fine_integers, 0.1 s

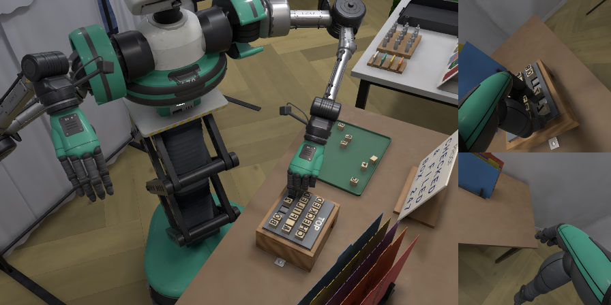R 352 -301 366, 0 0 -100, 100 0 0, 96, tips 15 -12 123, 21 106 124, 4 106 125, -13 107 122, -28 104 102. L 417 155 110, 4 -5 -100, -51 86 -6, 13, tips 16 -27 124, 16 -66 125, 7 -44 67, -10 -41 60, -22 -41 54. Base. Camera 983 -316 954, -64 31 -70, 48 88 -5
35172,-30131,36561,22221,22147,37,9600,1500,-1209,12305,2108,10568,12423,399,10635,12531,-1250,10671,12162,-2811,10437,10222,41703,15450,11027,-8222,30072,-854,1333,1572,-2671,12424,1561,-6646,12508,658,-4364,6731,-979,-4116,5951,-2198,-4116,5370,0,0,0

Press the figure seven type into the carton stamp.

35183,-30151,36572,22223,22148,40,9600,1492,-1200,12307,2113,10562,12425,393,10631,12533,-1256,10666,12164,-2816,10434,10224,41424,15986,12003,-8138,30382,650,1473,1562,-2646,12414,1561,-6737,12507,658,-4366,6923,-982,-4113,6061,-2090,-3855,5667,1,1,0
